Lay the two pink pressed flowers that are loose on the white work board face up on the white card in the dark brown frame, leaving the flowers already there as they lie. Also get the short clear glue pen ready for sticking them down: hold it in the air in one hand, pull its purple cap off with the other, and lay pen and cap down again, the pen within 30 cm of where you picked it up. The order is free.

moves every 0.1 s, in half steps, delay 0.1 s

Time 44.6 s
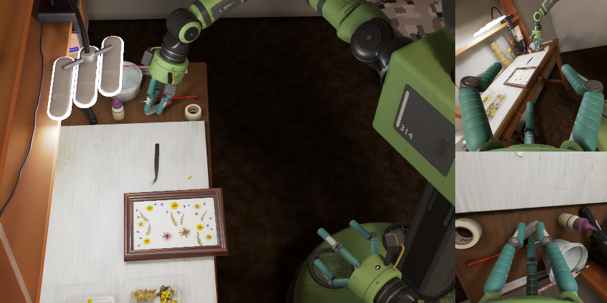C551 R458829552467591474428458445023e537758596 L550790434438507578578500562102e637828412

R518422487495514497500
R519434481493524493500
R520454471489534492500
R519472467486540490500
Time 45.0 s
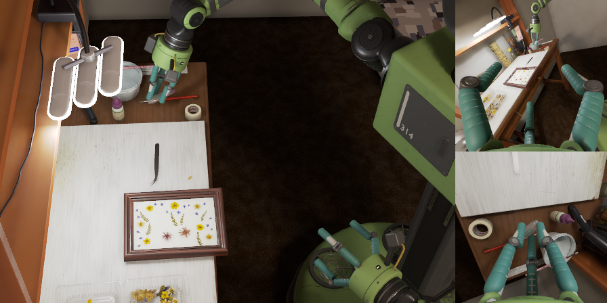C551 R461817550466591475423458452023e540755598 L550790434438507578578500562102e637828412

R520486462486544488500
R520492462486544488500 L498500502500500500460
R520494460486544486500 L488502516496500501460
R518494461484544488500 L475506534490498504460
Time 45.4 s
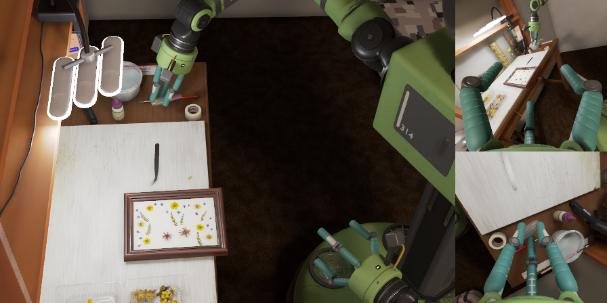C551 R464814544466591476412460474023e540754598 L550790434438507578578500562094e637828412

R518492461484546488500 L455510562483496505460
R518494463484546488500 L438512583477496508467
R518494463484546488500 L426514599473496508500e438506530
R518494463484544486500 L419514606471496509500
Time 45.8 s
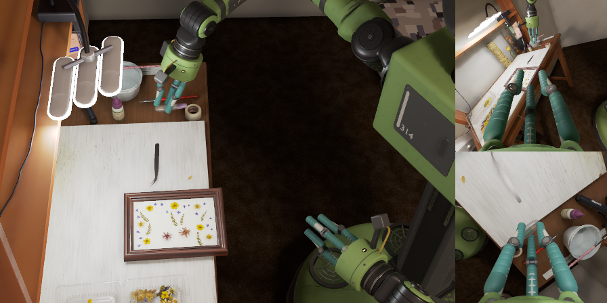C551 R467813538466591476406465500023e539755597 L543792443437512576577507563029e633828413

R518492461486546486500 L418516610471494509500
R520492460486546486500 L416514612469494511500
R520492460486546488500 L416516612469494511500
R520492462484544488500 L416516612469494511500
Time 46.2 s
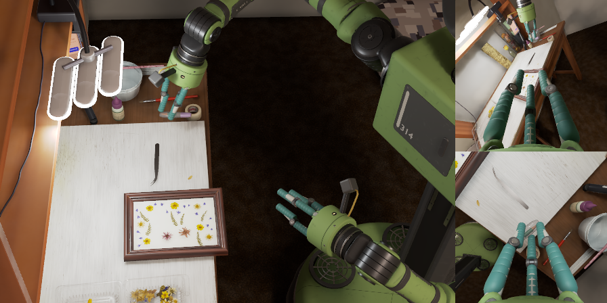C551 R470812532467592478407473526023e537757596 L530794460434521572575521563030e622829419

R518494463484544488500 L416516612469494509500
R518494463484544488500 L416516612469494511500
R518492461486546488500 L414518613469494509500
R518492461486546488500 L414520609473494508500
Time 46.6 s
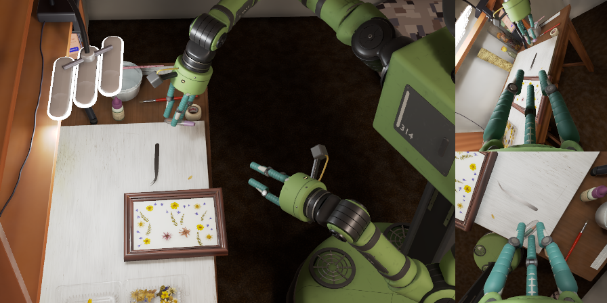C551 R473811526467592478415482549023e535759594 L517796478431528566572535560030e610827427

R518492463486544488500 L416522600477496508500
R517494465486542488500 L421524589483496505500e441470548
R516494471489534492500 L423528579488498504500e446466529
R513496478491526493500 L428530570492498503500e448462514
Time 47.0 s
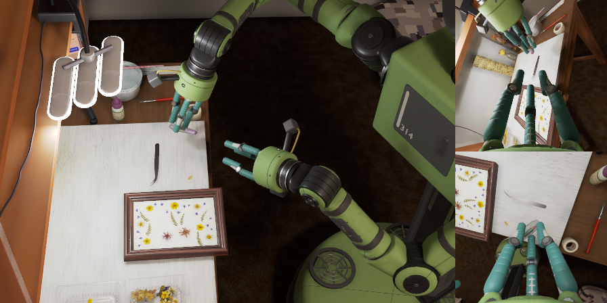C551 R476810520468592479428491569023e531762592 L504800493428533561569545557030e599823437

L436528557e454464503
R503500493 L450524542e464472506
L468516525e476482504
hold
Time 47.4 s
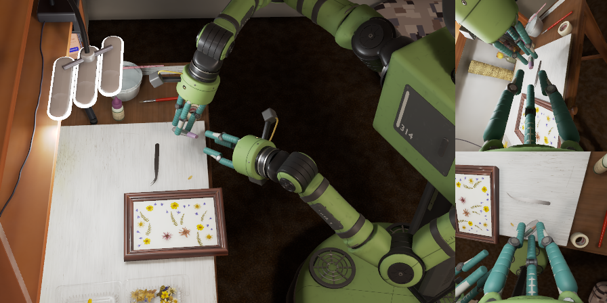C551 R477809518468592479434495575023e530763591 L494804502427534560568547556030e591817439

hold
hold
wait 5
L487508510e490488498
L475514520e479478495
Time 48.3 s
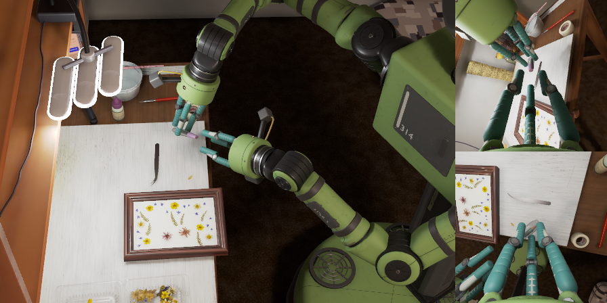C551 R477809518468592479434495575023e530763591 L493804503427534560568547556030e590816439

L466516528e470468492
L466516528e468466491
L470514525e471468494
L473512520e476472500
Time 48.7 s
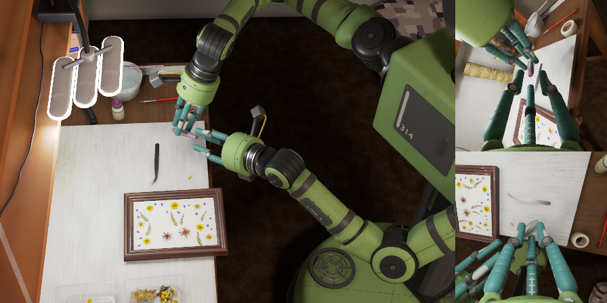C551 R477809518468592479434495575023e530763591 L489807507427534560568547556030e586813438

L482508515e482482503
hold
L496504503
L500500500500500500470
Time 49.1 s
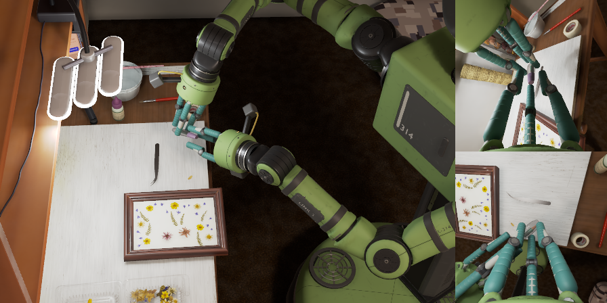C551 R477810518468592479434495575023e530763591 L485808509427534560568547556030e583809438

L500500500
hold
hold
hold
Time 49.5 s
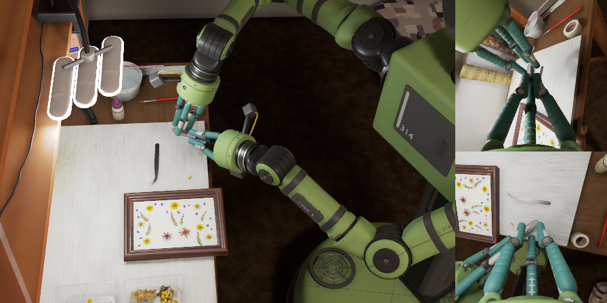C551 R477809518468592479434495575023e530763591 L485808509427534560568547556009e583809438

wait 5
Le497494494
Le493486483
Le488478474
L504498497
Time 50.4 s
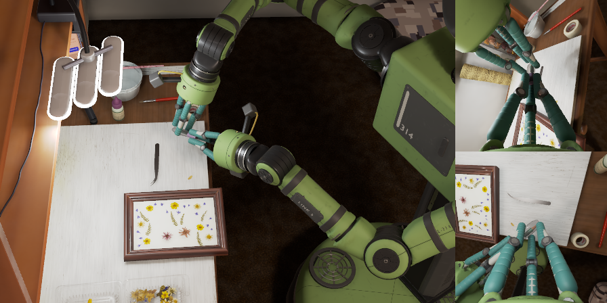C551 R477809518468592479434495575023e530763591 L485808510427534560568547556009e583808438

L513494490
L522490482
L529486475
L532486473
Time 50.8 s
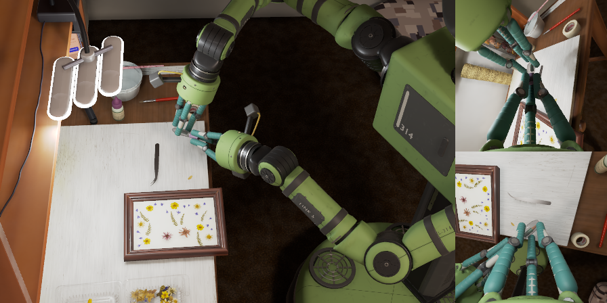C551 R477809518468592478434495575023e530763591 L487807508427534560568547556009e582807434

L530486473
L530488475
L532492473497500496500e522520486
L520510485493500493500e515518504
